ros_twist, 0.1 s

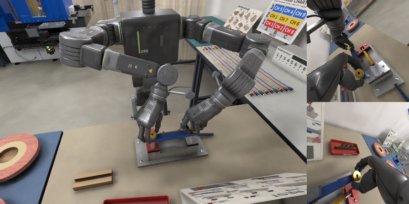R 501 -77 160, -1 0 -100, 67 -74 0, 37, tips 14 20 124, 24 72 125, 7 73 126, -10 42 59, -22 40 54. L 499 85 161, 0 1 -100, 3 100 1, 35, tips 14 -22 124, 24 -71 125, 7 -72 125, -10 -43 56, -22 -42 51. Base. Camera 895 -127 638, -77 11 -63, 17 98 -3

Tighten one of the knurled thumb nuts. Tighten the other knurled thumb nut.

right_twist: {linear: {x: 0.000, y: 0.000, z: 0.000}, angular: {x: 0.02, y: 0.02, z: 1.42}}
right_gripper: {position: 0.037}
right_thumb: {thumb_x: 0.000, thumb_y: 0.000, thumb_z: 0.000}
right_index: {index_x: 0.000, index_y: 0.000, index_z: 0.000}
right_middle: {middle_x: 0.000, middle_y: 0.000, middle_z: 0.000}
right_ring: {ring_x: 0.000, ring_y: 0.000, ring_z: 0.000}
right_little: {little_x: 0.000, little_y: 0.000, little_z: 0.000}
left_twist: {linear: {x: 0.000, y: 0.000, z: 0.000}, angular: {x: 0.02, y: 0.02, z: 1.41}}
left_gripper: {position: 0.035}
left_thumb: {thumb_x: 0.004, thumb_y: 0.010, thumb_z: 0.000}
left_index: {index_x: 0.000, index_y: -0.012, index_z: 0.000}
left_middle: {middle_x: 0.000, middle_y: 0.000, middle_z: 0.000}
left_ring: {ring_x: 0.004, ring_y: 0.015, ring_z: 0.035}
left_little: {little_x: -0.007, little_y: 0.001, little_z: 0.024}
cmd_vel: {linear: {x: 0.000, y: 0.000}, angular: {z: 0.00}}
